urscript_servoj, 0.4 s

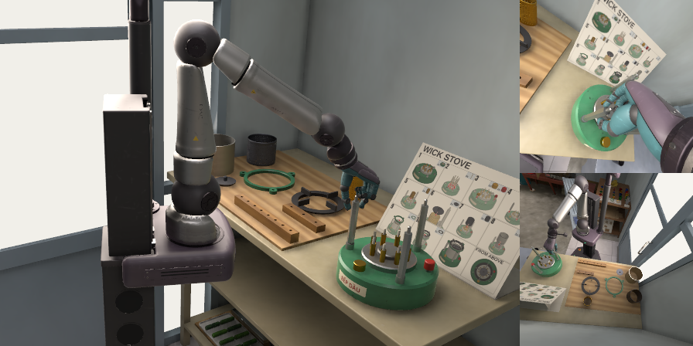R joints -28 -1 -38 122 25 26 -39, 460 -16 197, -1 0 -100, 99 17 -1, 13, tips 15 27 124, 15 67 125, 6 43 74, -10 40 66, -21 39 60. Torso joints 616. Base. Camera -98 -1204 776, 23 90 -37, 97 -22 6
servoj([-0.4913, -0.0169, -0.6564, 2.1216, 0.4367, 0.4619, -0.6745])
rq_move(221)
set_thumb([0.015, 0.027, 0.124])
set_index([0.015, 0.067, 0.125])
set_middle([0.006, 0.043, 0.074])
set_ring([-0.010, 0.040, 0.066])
set_little([-0.021, 0.039, 0.060])
set_torso([0.616])
set_base([0.000, 0.000, 0.0000])

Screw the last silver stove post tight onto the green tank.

servoj([-0.3604, 0.1847, -0.7428, 1.9541, 0.9038, 0.9881, -1.6794])
rq_move(220)
set_index([0.015, 0.066, 0.125])
set_little([-0.021, 0.039, 0.059])
